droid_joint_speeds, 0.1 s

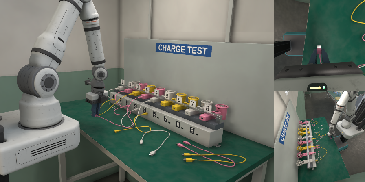R joints -10 26 141 40 15 -125, 385 96 74, -1 17 -99, 100 10 1, 15. Torso joints 533. Base. Camera -308 -822 472, 72 66 -23, 68 -73 2

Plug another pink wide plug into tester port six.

[0.35, -0.05, -0.10, -0.18, -0.03, 0.94, 1.00, 0.000, 0.000, 0.000, 0.00]
